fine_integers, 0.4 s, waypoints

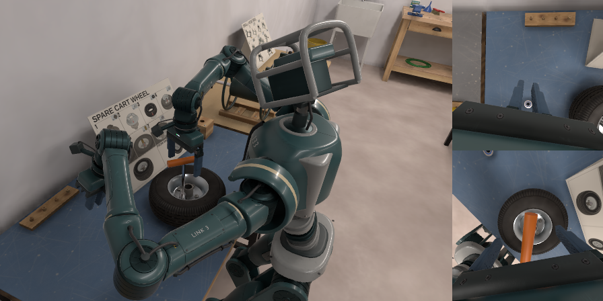R 322 87 209, 0 0 -100, 93 -36 0, 110. L 445 335 192, 32 9 -94, -16 -98 -14, 17. Base. Camera -83 836 844, 29 -78 -56, -91 -40 10
32161,8683,20944,-25927,-17717,12,10965,44527,33477,19174,-29744,2690,-4768,1706,0,0,0

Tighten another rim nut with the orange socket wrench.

32184,8607,20959,-14486,-27834,9,10964,44533,33470,19174,-29742,2690,-4767,1706,1,13,0
